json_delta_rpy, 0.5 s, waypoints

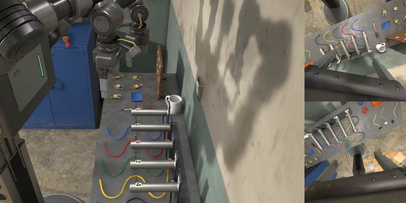R 453 -66 621, 0 0 -100, 0 -100 0, 110. L 467 276 526, -1 4 -100, 36 93 3, 110. Camera 677 -771 1133, -10 78 -62, 98 17 5

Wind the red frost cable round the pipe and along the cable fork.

{"right": {"position": {"x": 0.0, "y": 0.7, "z": 0.0}}, "left": {"position": {"x": 22.1, "y": -10.9, "z": -91.7}, "rotation": {"roll": 1.6, "pitch": 3.1, "yaw": -39.1}}}
